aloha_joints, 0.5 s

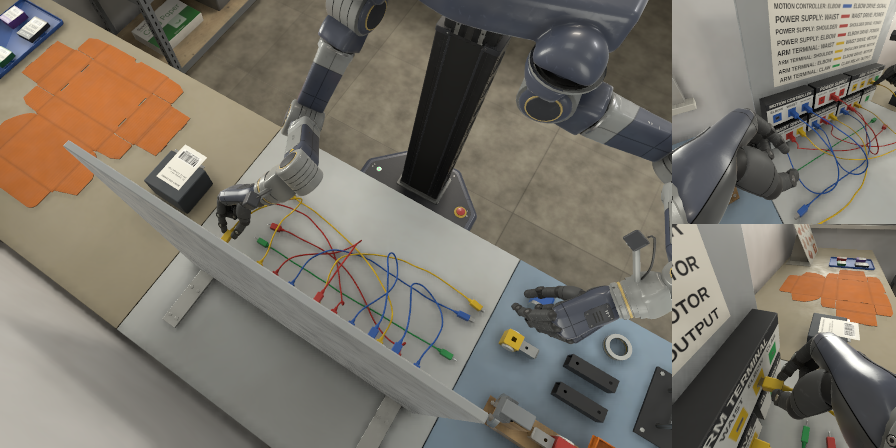R joints 11 40 -37 93 -27 -108 113, 582 -223 181, 60 0 -80, -1 -100 -1, 3, tips 14 34 124, 16 59 126, 7 45 63, -10 42 56, -22 42 51. L joints 95 77 -75 89 126 -72 -16, 423 357 271, -3 -62 -79, -95 26 -17, 12, tips 15 -28 124, 16 -66 126, 7 -44 74, -10 -40 66, -21 -39 60. Torso joints 530. Base. Camera 739 180 1056, -31 -23 -92, -54 84 -3
[1.658, 1.344, -1.315, 1.560, 2.204, -1.265, -0.285, 0.12, 0.015, -0.028, 0.124, 0.016, -0.066, 0.126, 0.007, -0.044, 0.074, -0.010, -0.040, 0.066, -0.021, -0.039, 0.060, 0.186, 0.692, -0.639, 1.621, -0.464, -1.893, 1.974, 0.03, 0.014, 0.034, 0.124, 0.016, 0.059, 0.126, 0.007, 0.045, 0.063, -0.010, 0.042, 0.056, -0.022, 0.042, 0.051, 0.530, 0.000, 0.000, 0.000]

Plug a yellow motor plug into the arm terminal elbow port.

[1.653, 1.345, -1.316, 1.554, 2.204, -1.264, -0.286, 0.13, 0.014, -0.028, 0.124, 0.015, -0.066, 0.126, 0.007, -0.044, 0.074, -0.010, -0.040, 0.066, -0.022, -0.039, 0.060, 0.169, 0.712, -0.632, 1.578, -0.455, -1.876, 1.987, 0.00, 0.021, 0.069, 0.107, 0.023, 0.023, 0.106, 0.007, 0.045, 0.064, -0.010, 0.043, 0.056, -0.021, 0.041, 0.051, 0.530, 0.000, 0.000, 0.000]
